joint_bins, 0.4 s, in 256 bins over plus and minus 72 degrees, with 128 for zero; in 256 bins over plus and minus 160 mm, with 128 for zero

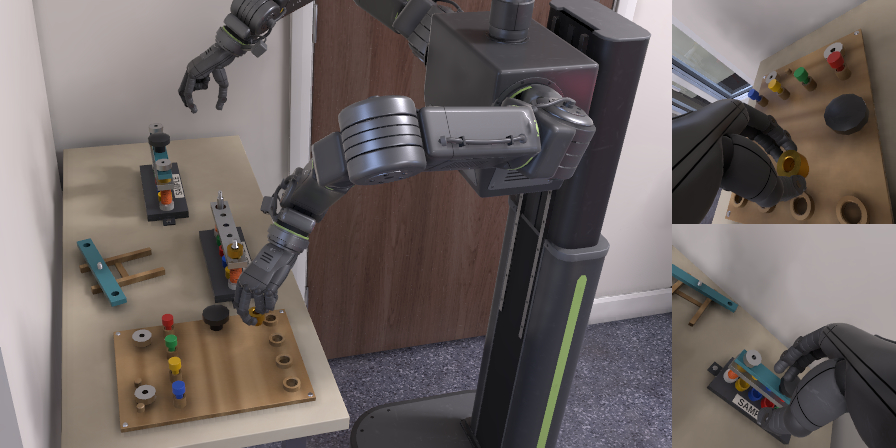R joints 126 75 -124 122 -111 60 -129, 494 -310 213, 1 0 -100, 100 1 1, 35, tips 13 16 105, 19 63 105, 5 63 105, -8 34 55, -18 33 50. L joints 107 21 -135 116 57 -74 139, 481 128 54, 0 1 -100, -83 -56 0, 20, tips 13 -23 104, 20 -56 105, 5 -56 105, -8 -34 51, -18 -33 46. Torso joints 706. Base. Camera 666 1125 856, -25 -81 -53, -96 27 4

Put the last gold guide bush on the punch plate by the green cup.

128 128 128 128 128 128 128 110 128 128 128 128 128 128 128 128 128 128 128 128 128 128 128 137 117 141 125 138 134 106 15 127 127 127 128 128 128 128 128 128 128 127 126 128 127 127 128 128 128 128
